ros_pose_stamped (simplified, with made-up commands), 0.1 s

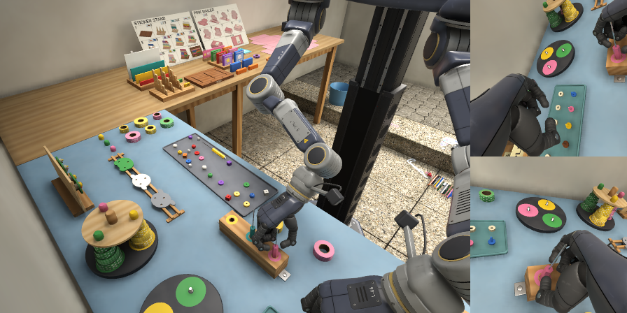R 582 142 869, 22 26 -94, 86 -50 6, 13, tips 18 27 106, 17 67 108, 6 43 74, -10 41 66, -22 40 59. L 654 321 943, 1 -2 -100, -66 75 -2, 9, tips 17 -30 106, 18 -64 108, 6 -44 75, -10 -40 66, -22 -39 59. Base. Camera 907 356 1444, -53 -58 -62, -74 67 0
right_pose: {position: {x: 0.5824, y: 0.1425, z: 0.8692}, orientation: {x: -0.850, y: -0.497, z: -0.164, w: 0.060}}
right_gripper: {position: 0.0129}
right_thumb: {thumb_x: 0.0176, thumb_y: 0.0272, thumb_z: 0.1061}
right_index: {index_x: 0.0175, index_y: 0.0667, index_z: 0.1077}
right_middle: {middle_x: 0.0064, middle_y: 0.0434, middle_z: 0.0740}
right_ring: {ring_x: -0.0099, ring_y: 0.0409, ring_z: 0.0655}
right_little: {little_x: -0.0217, little_y: 0.0397, little_z: 0.0587}
left_pose: {position: {x: 0.6541, y: 0.3213, z: 0.9427}, orientation: {x: -0.354, y: 0.935, z: -0.012, w: 0.003}}
left_gripper: {position: 0.0086}
left_thumb: {thumb_x: 0.0170, thumb_y: -0.0302, thumb_z: 0.1062}
left_index: {index_x: 0.0177, index_y: -0.0641, index_z: 0.1078}
left_middle: {middle_x: 0.0061, middle_y: -0.0436, middle_z: 0.0746}
left_ring: {ring_x: -0.0100, ring_y: -0.0402, ring_z: 0.0664}
left_little: {little_x: -0.0217, little_y: -0.0387, little_z: 0.0591}
base: {forward: 0.0000, left: 0.0000, turn_left: 0.000}

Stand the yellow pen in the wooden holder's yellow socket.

right_pose: {position: {x: 0.5821, y: 0.1418, z: 0.9003}, orientation: {x: -0.850, y: -0.497, z: -0.163, w: 0.060}}
right_gripper: {position: 0.0128}
right_thumb: {thumb_x: 0.0176, thumb_y: 0.0276, thumb_z: 0.1066}
right_index: {index_x: 0.0175, index_y: 0.0661, index_z: 0.1077}
right_middle: {middle_x: 0.0065, middle_y: 0.0435, middle_z: 0.0741}
right_ring: {ring_x: -0.0099, ring_y: 0.0402, ring_z: 0.0654}
right_little: {little_x: -0.0207, little_y: 0.0387, little_z: 0.0597}
left_pose: {position: {x: 0.6541, y: 0.3212, z: 0.9428}, orientation: {x: -0.354, y: 0.935, z: -0.012, w: 0.003}}
left_gripper: {position: 0.0088}
left_thumb: {thumb_x: 0.0171, thumb_y: -0.0303, thumb_z: 0.1055}
left_index: {index_x: 0.0177, index_y: -0.0638, index_z: 0.1077}
left_middle: {middle_x: 0.0061, middle_y: -0.0437, middle_z: 0.0748}
left_ring: {ring_x: -0.0100, ring_y: -0.0402, ring_z: 0.0666}
left_little: {little_x: -0.0215, little_y: -0.0387, little_z: 0.0591}
base: {forward: 0.0000, left: -0.0001, turn_left: 0.000}
